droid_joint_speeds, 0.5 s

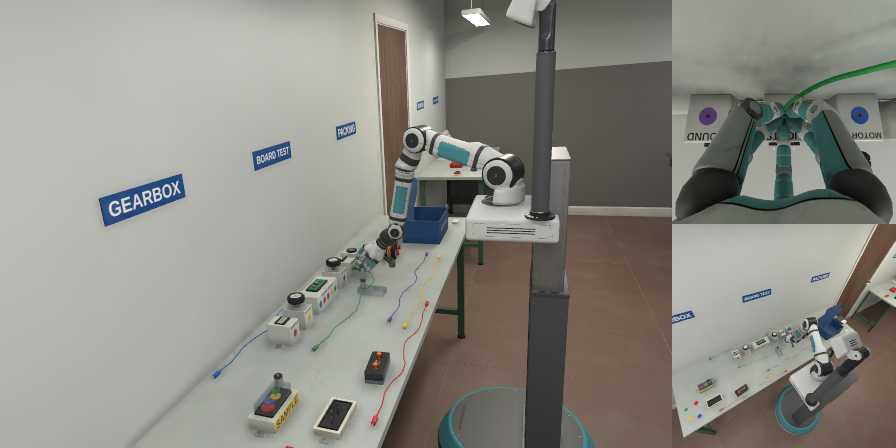R joints 19 65 102 -26 -33 -27, 673 -149 47, 70 1 -72, 57 59 57, 5, tips 0 -13 146, 14 -2 146, 6 7 144, -6 7 144, -7 -5 143. Torso joints 833. Base. Camera -27 1761 843, 37 -89 -28, -93 -36 -8

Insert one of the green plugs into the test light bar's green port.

[0.00, 0.00, 0.00, 0.00, 0.00, 0.00, 1.00, 0.000, 0.006, -0.003, -0.012, 0.003, -0.008, -0.006, -0.009, -0.007, 0.008, -0.009, -0.008, 0.010, 0.003, -0.007, 0.000, 0.000, 0.000, 0.000]
